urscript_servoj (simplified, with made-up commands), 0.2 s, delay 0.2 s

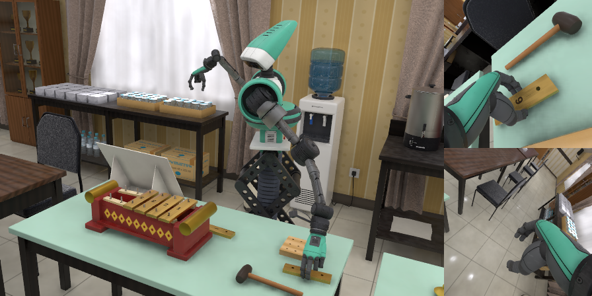R joints 44 63 -7 119 59 -104 37, 449 -346 464, 1 1 -100, 98 -19 1, 54, tips 15 12 125, 24 81 125, 7 81 126, -10 40 66, -21 39 59. L joints -46 8 80 62 74 -37 -33, -226 688 15, 0 0 -100, -19 -98 0, 38, tips 15 -20 124, 24 -73 125, 6 -73 125, -10 -40 60, -21 -40 54. Torso joints 322. Base. Camera -136 1982 867, 17 -94 -30, -98 -19 4
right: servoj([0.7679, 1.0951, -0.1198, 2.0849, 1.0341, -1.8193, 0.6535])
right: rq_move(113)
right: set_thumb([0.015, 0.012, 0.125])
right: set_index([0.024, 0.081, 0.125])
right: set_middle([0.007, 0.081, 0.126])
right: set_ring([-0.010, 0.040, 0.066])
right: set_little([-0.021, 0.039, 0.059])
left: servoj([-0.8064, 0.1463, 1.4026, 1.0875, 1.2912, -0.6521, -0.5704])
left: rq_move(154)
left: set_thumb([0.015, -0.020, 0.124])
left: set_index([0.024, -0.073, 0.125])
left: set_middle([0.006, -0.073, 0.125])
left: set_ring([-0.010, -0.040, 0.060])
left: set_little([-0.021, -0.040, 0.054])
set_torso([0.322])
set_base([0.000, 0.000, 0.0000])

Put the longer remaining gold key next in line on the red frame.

right: servoj([0.7622, 1.0967, -0.1163, 2.0803, 1.0346, -1.8141, 0.6492])
right: rq_move(114)
right: set_thumb([0.015, 0.013, 0.125])
right: set_index([0.023, 0.081, 0.125])
right: set_middle([0.007, 0.082, 0.126])
right: set_ring([-0.010, 0.040, 0.065])
right: set_little([-0.021, 0.040, 0.059])
left: servoj([-0.8776, 0.0751, 1.3902, 1.3154, 1.2162, -0.7123, -0.4170])
left: rq_move(194)
left: set_thumb([0.019, -0.057, 0.111])
left: set_index([0.022, -0.052, 0.119])
left: set_middle([0.005, -0.054, 0.118])
left: set_ring([-0.010, -0.042, 0.056])
left: set_little([-0.021, -0.041, 0.052])
set_base([0.000, 0.000, 0.0001])
